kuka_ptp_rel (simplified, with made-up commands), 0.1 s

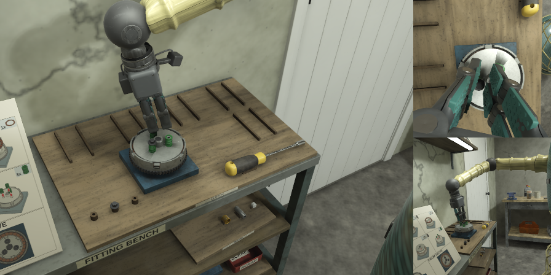R joints 99 23 66 93 99 82 5, 741 -37 132, -11 -20 -97, -88 48 1, 16. Torso joints 741. Base. Camera 105 406 747, 56 -52 -65, -64 -77 6

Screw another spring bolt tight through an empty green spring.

PTP_REL {A1 0.36, A2 0.22, A3 -0.35, A4 1.33, A5 -2.69, A6 -1.18, A7 -10.89}
